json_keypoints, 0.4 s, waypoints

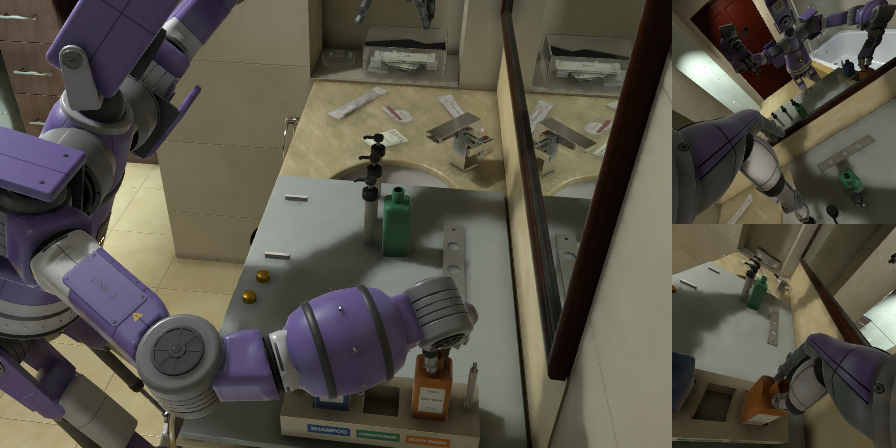R 611 -154 173, -2 3 -100, 30 95 2, 16, tips 15 27 125, 24 57 126, 7 59 126, -10 43 56. L 493 341 480, 0 0 -100, -100 -2 0, 96, tips 15 12 123, 24 -104 125, 6 -106 125, -10 -40 66. Base. Camera 570 -843 921, -12 79 -60, 99 15 0
{"right": {"points": [613.9, -157.5, 292.9, 605.7, -170.5, 172.6, 616.4, -136.5, 173.5], "thumb": [14.6, 27.2, 124.5], "index": [23.7, 57.2, 125.9], "middle": [6.7, 58.6, 125.7], "ring": [-10.0, 43.3, 55.6]}, "left": {"points": [492.7, 341.4, 600.2, 435.0, 339.6, 480.1, 551.0, 342.5, 480.4], "thumb": [15.1, 11.9, 123.1], "index": [23.9, -104.5, 124.6], "middle": [5.9, -105.9, 125.3], "ring": [-10.1, -40.0, 66.1]}, "base": [0.0, 0.0, 0.000]}

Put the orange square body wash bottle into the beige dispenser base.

{"right": {"points": [613.6, -157.7, 302.8, 604.9, -172.7, 182.4, 616.8, -134.7, 183.4], "thumb": [14.6, 24.3, 124.5], "index": [23.0, 60.1, 125.9], "middle": [6.8, 61.1, 125.7], "ring": [-9.9, 42.9, 55.8]}, "left": {"points": [499.9, 328.2, 545.6, 458.7, 315.2, 425.4, 541.9, 340.8, 425.7], "thumb": [15.1, -6.3, 124.0], "index": [23.8, -84.3, 125.7], "middle": [5.9, -87.5, 125.3], "ring": [-10.1, -40.0, 66.0]}}
